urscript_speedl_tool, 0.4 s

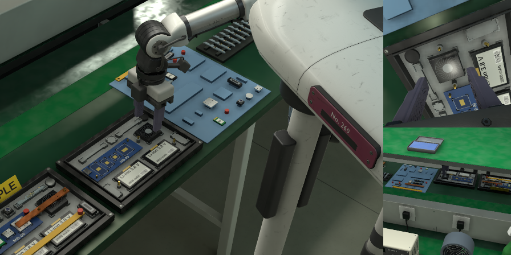R -31 980 1117, -3 100 -2, 69 0 -72, 56. Base. Camera 1040, 5 67 74, 100 -7 0

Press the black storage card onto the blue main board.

speedl(in_tool([-0.011, -0.084, -0.186, -0.21, -0.41, 1.51]), a=5)
rq_move(125)
set_base([0.000, 0.000, 0.000])
